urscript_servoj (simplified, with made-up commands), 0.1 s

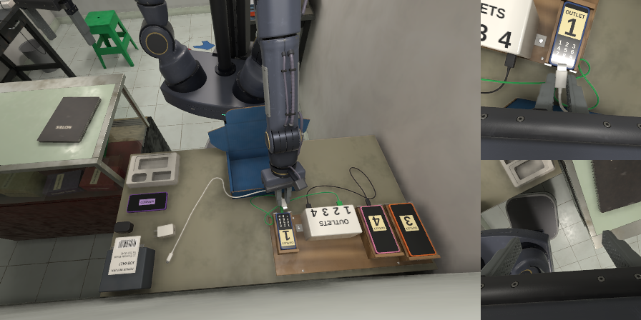R joints 62 -26 42 100 -1 92 -22, 281 -298 441, 0 0 -100, 0 -100 0, 110. L joints -23 39 -45 118 11 6 6, 464 322 117, 33 18 -93, 48 -88 0, 15. Torso joints 573. Base. Camera 700 273 742, -47 -15 -87, -25 97 -4
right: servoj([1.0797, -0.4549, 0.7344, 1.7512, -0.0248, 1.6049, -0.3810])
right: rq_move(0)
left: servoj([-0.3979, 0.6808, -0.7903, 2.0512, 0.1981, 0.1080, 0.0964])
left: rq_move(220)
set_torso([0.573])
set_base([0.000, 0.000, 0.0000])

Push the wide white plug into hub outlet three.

right: servoj([1.0800, -0.4551, 0.7352, 1.7511, -0.0253, 1.6044, -0.3804])
left: servoj([-0.1843, 0.5570, -0.7019, 2.1008, 0.0965, 0.0653, -0.0477])
left: rq_move(255)
set_base([0.000, 0.000, -0.0002])
